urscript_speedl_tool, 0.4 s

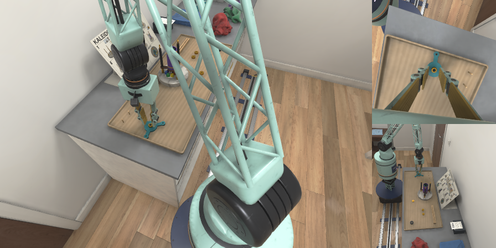R -169 657 483, 0 100 0, -97 0 23, 36. Base. Camera 718, 0 82 57, 100 0 0

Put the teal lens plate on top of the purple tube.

speedl(in_tool([-0.004, 0.001, 0.048, 0.00, 0.00, 0.00]), a=5)
rq_move(203)
set_base([0.000, 0.000, 0.000])
